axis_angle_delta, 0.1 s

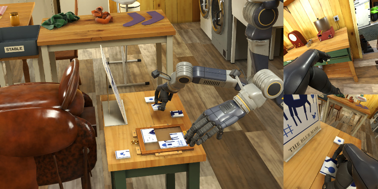R 408 -432 49, 33 -6 -94, -18 -98 0, 29, tips 16 16 108, 16 77 108, 7 44 66, -10 41 60, -21 40 54. L 511 150 235, 30 -26 -92, -95 -13 -28, 96, tips 15 12 123, 21 -106 124, 4 -106 125, -13 -107 122, -28 -104 102. Base. Camera 1104 1203 931, -33 -85 -42, -93 38 -4

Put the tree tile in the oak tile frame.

right position: 0.3 0.6 0.2; rotation: 0.00 0.01 1.00 9.5; gripper: 1.4; thumb: 0.0 0.7 -0.2; index: 0.0 -0.6 -0.2; middle: 0.0 0.0 -0.2; ring: 0.0 0.1 -0.2; little: 0.0 0.0 0.0
left position: 0.0 0.0 0.0; rotation: -0.79 0.61 0.07 0.1
base: 0.0 0.0 0.0
